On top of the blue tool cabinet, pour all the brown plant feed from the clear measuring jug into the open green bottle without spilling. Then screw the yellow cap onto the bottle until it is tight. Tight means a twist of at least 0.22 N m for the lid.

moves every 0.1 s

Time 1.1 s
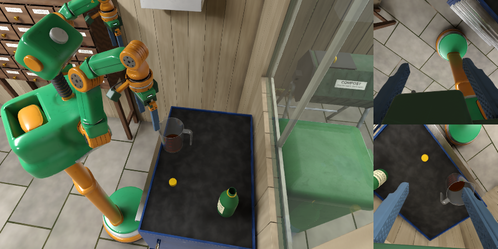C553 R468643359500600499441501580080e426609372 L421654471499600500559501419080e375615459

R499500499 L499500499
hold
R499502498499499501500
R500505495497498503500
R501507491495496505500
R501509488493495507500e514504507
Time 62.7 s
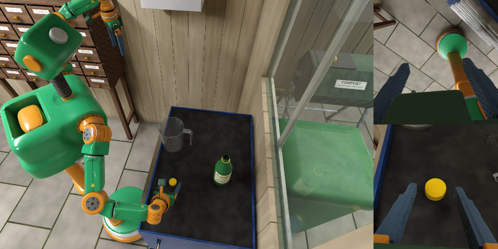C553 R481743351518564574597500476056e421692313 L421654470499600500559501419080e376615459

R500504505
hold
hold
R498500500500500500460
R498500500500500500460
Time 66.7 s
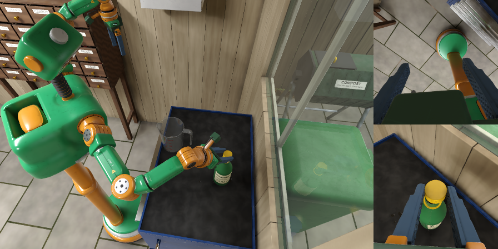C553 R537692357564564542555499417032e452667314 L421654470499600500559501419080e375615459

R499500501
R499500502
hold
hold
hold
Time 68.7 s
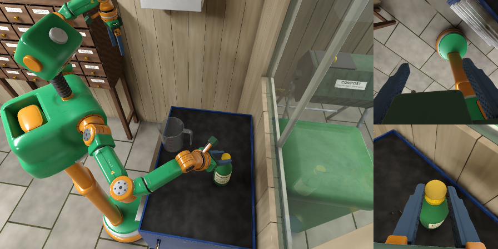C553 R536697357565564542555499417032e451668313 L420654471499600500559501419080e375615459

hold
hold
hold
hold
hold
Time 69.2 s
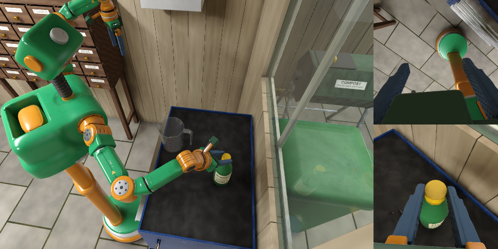C553 R536697357564564542555499417032e451668313 L421654470499600500559501419080e375615459

hold
hold
hold
hold
R498499501500500500524
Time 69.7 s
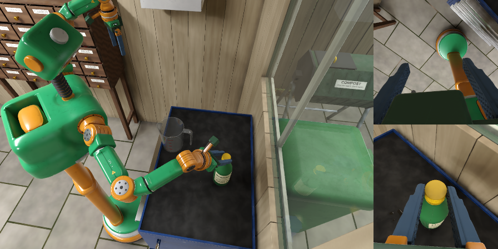C553 R536697357564564542555499417032e451668313 L421654470499600500559501419080e375615459

hold
hold
hold
hold
hold
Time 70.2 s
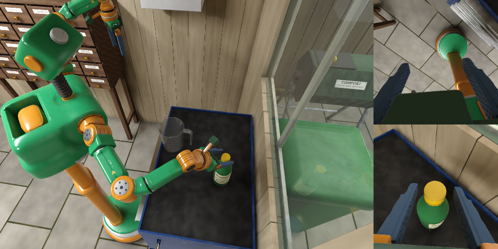C553 R536697358564564542555499417053e451668313 L421654470499600500559501419080e375615459

hold
hold
R497499499
R495496498
R491492496
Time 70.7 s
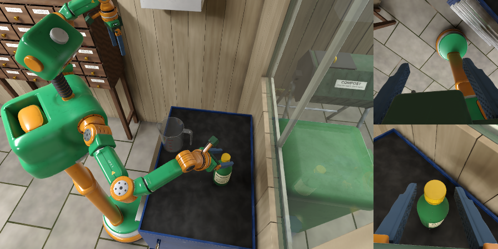C553 R536697357564564542555499417056e451669313 L421654470499600500559501419080e375615459

R486489493
R482492490502499498524
R481502488503499495500
R482514488505499493500
R484526489507499491500
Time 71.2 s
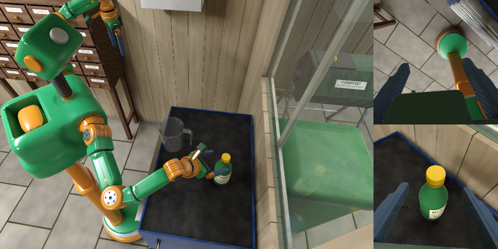C553 R528697351568558545556500417080e441679310 L421654470499600500559501419080e375615459

R487533491508499489500
R490535493509498487500
R494534496509498487500
R499533500508499488500
R502529502506499490500
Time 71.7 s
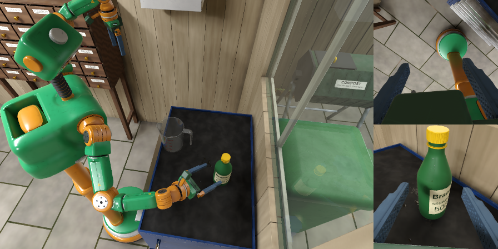C553 R524715348577533555558501419080e427698318 L421654470499600500559501419080e376615459

R503520502504499493500
R502512502502499495500
R499505501
R498501500500500500500
hold
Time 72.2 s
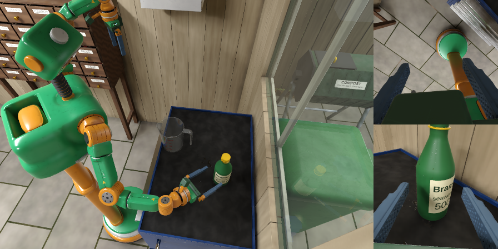C553 R525722349578524558559500420080e428704325 L421654470499600500559501419080e375615459

hold
hold
R502501503
R507503507
R513505511
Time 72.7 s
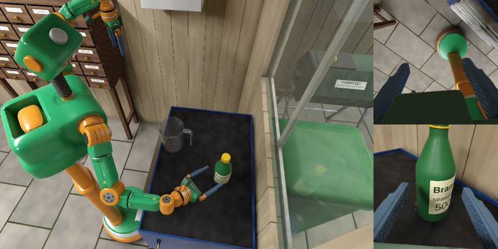C553 R527723350578524558559500420080e430704325 L421654470499600500559501419080e376615459

R517506514
R517506514
R515505512
R513504511
R511503510
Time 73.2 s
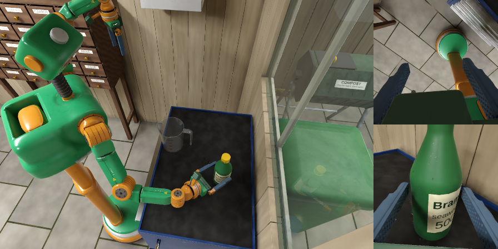C553 R536726358578524558559500420080e439705330 L421654471499600500559501419080e375615459

R508502507
R505501504
hold
R499499501
R498499500499500500485
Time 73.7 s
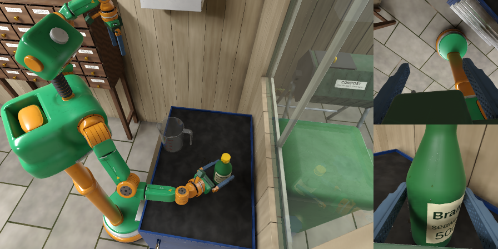C553 R539727360578524558559500420080e442705332 L421654470499600500559501419080e375615459

hold
hold
hold
hold
R499499501500500500494
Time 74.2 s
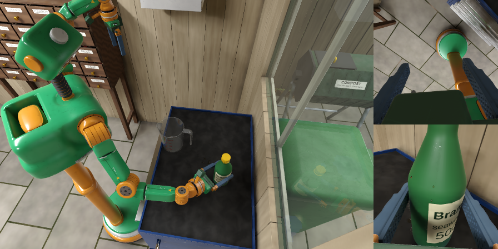C553 R539727360578525557559500420070e442705332 L421654470499600500559501419080e375615459

hold
hold
hold
hold
hold
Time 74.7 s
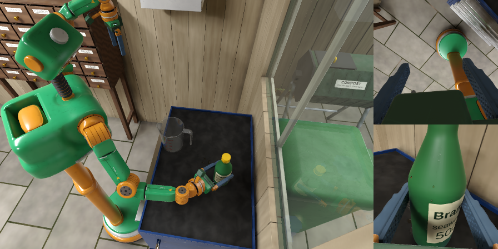C553 R539727360578525557559500420069e442705332 L421654470499600500559501419080e375615459

hold
hold
hold
hold
hold
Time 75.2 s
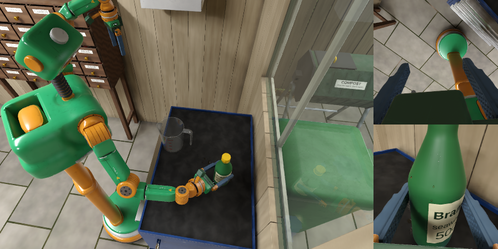C553 R539727360578525557559500420069e442705332 L421654470499600500559501419080e375615459

hold
hold
hold
R498495500
R497489500
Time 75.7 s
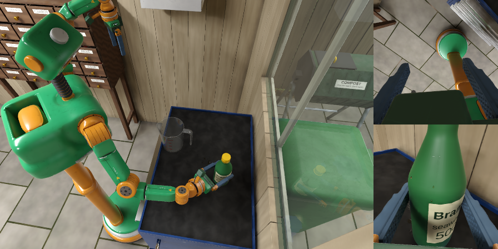C553 R539726360578525557559500419069e442704331 L421654470499600500559501419080e375615459

R491484500500497499500
R483482499501494499500 L497500500500499500500
R471485499501490499500 L497501497500493500500
R461490498500486499500 L499503494500486500500e501502503
R456493498500483499500 L500505490500475500500e500504506
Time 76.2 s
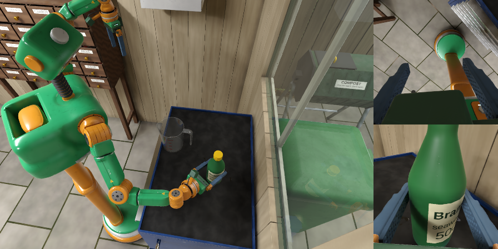C553 R528719359569525568570500428069e436702325 L421654469499600500567501426080e375615459

R454495498500481499500 L501507487500465500500e499504507
R453496498500481499500 L502508485500459499500e499504507
R452496497501482499500 L502509484499456499500e500504506
R452496497501482499500 L501509484499456500500e501503504
R452496499500481499500 L501509483499455500500e502501502
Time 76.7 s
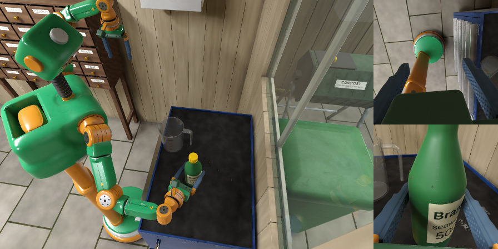C553 R506718357546525585588500452069e428699319 L423658462499600500599501484080e375617462

R452497504500481500500 L502509483499455499500e501499499
R451497509501481500500 L503509483499455499500e502499498
R452497516501481499500 L502508484499455500500e503500499
R453499523500481499500 L502508484499455500476e504500499
R453499526500481500500 L502509485499456499500e504500498
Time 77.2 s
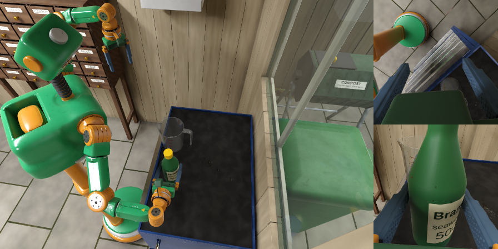C553 R481717361516525596599500484069e422698317 L425663452499600500578501563080e376616461

R453499526501481500500 L503509485500455499500e503499496
R454499525501481500500 L502508484500456499500e504498495
R455499525501482500500 L502508484499456499500e505499497
R458499529501484500500 L502508484499455500500e506500498
R463499535501487500500 L502509484499455500500e507500498
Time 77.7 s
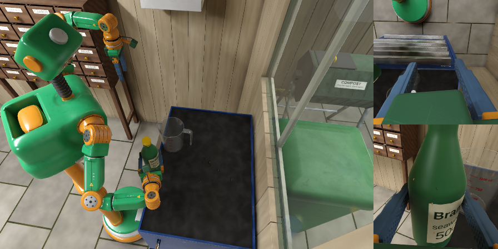C553 R455717377481525595598500520069e415699319 L427668442500600500496500600056e379616459

R467499540501490500500 L502509485499456499500e505499495
R471498543500492500500 L502509486499456499500e505498494
R473498545500494500500 L502508485499455500500e507499495
R475499545501495500500 L502508484499456500500e507499493
R477499546501496500500 L502508484500455500500e506498491
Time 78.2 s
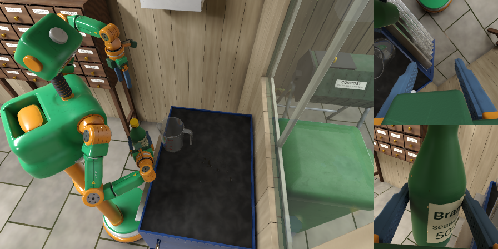C553 R440717400467524591594500534069e413704324 L429673434500600500423500564056e382615456

R480498546 L501508485500455500500e506498492
R482498546 L501509484499455499500e505498491
R484499543 L501509484499456499500e506499491
R487499532 L501508484499458500500e505497488
R491498521 L500507485499461500500
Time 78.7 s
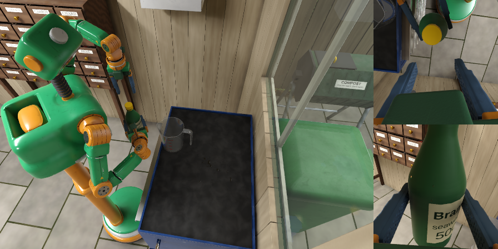C553 R431717423466524591594500535069e414711335 L431678425500600501401500486056e386613450

R495498510 L500505488499470500500
L500503491499480500500
L500501496499490500500
R499500501 L499500499
hold
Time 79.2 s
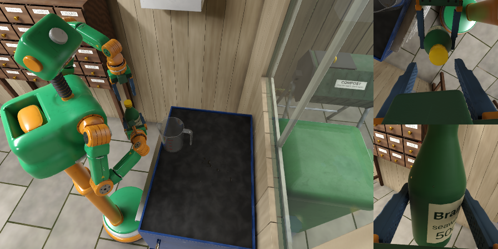C553 R430717426466524591594500535069e414712337 L432680421500600500411500455056e386612445

hold
hold
hold
R499499499 L497500499
R499500499 L496500499
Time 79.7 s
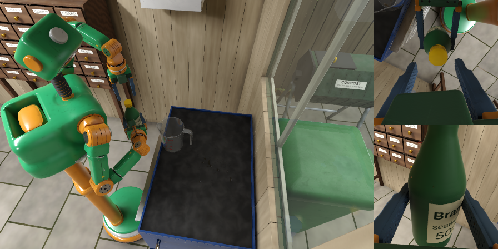C553 R430717426466524591594500535069e414712337 L431680421500600500411500455056e386612445

R499500499
hold
hold
hold
L498505499
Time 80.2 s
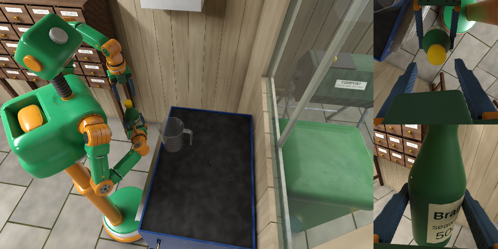C553 R430717426466524591594500535069e414711336 L431680421500600500411500455056e386612445

L498509498501499500500
L499513497502499500500
L499516497
L499515498
L498513499500500501500
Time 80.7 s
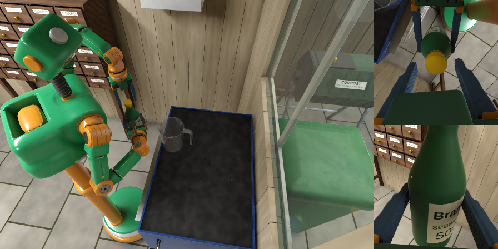C553 R430717425466524591594500535069e414711336 L431687420499600502411500454056e388613444

L498509500
L498506501
L498503500500500499500
hold
hold
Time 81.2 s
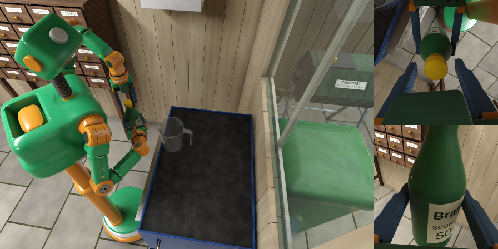C553 R430717426466524591594500535069e414711336 L431690420499600502411500454056e389613443

hold
L499500500500500500460
L499500500500500500460
L498500500500500500460
hold
